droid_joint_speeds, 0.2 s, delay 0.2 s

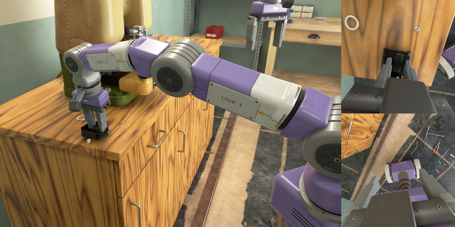R joints -30 33 3 73 -18 85 35, 458 3 1114, 0 0 -100, 0 -100 0, 94. L joints 34 58 0 33 -6 74 -80, 553 520 888, 16 -11 -98, -71 -71 -4, 30. Torso joints 178. Camera -249 623 1315, 82 -36 -44, -39 -92 1

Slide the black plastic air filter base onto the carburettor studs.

[0.00, 0.00, 0.00, 0.00, 0.00, 0.00, 0.00, 0.00, 0.00, 0.00, 0.00, 0.01, 0.00, 0.00, 0.00, 1.00, 0.000]
